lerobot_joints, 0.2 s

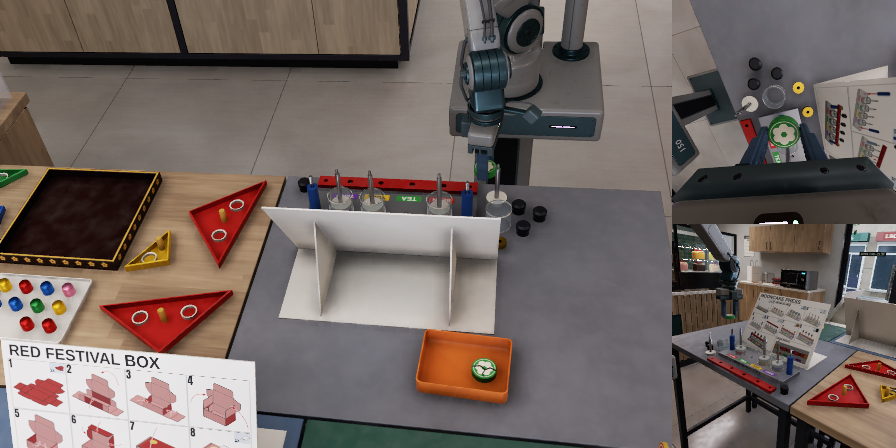R joints 48 22 51 119 -21 50 -66, 471 -32 179, -1 2 -100, 99 -15 -1, 44. Torso joints 528. Base. Camera 1677 3 1202, -69 -20 -69, -19 98 -10
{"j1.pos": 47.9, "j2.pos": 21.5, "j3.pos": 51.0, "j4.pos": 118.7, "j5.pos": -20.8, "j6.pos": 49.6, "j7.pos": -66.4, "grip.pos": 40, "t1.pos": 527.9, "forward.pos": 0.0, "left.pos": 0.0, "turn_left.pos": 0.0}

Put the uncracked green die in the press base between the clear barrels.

{"j1.pos": 55.6, "j2.pos": 22.4, "j3.pos": 51.8, "j4.pos": 118.2, "j5.pos": -22.4, "j6.pos": 49.8, "j7.pos": -74.4, "grip.pos": 31, "t1.pos": 527.6, "forward.pos": 0.0, "left.pos": 0.0, "turn_left.pos": 0.0}
